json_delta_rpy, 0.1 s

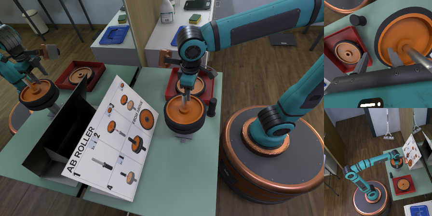R 485 177 198, 0 0 -100, 1 100 0, 56. Camera 368 645 734, 30 -53 -79, -93 -35 -12

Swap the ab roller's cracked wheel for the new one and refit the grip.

{"arm": {"position": {"x": -6.5, "y": -3.8, "z": 5.8}, "rotation": {"roll": 0.0, "pitch": 0.0, "yaw": -2.7}}}
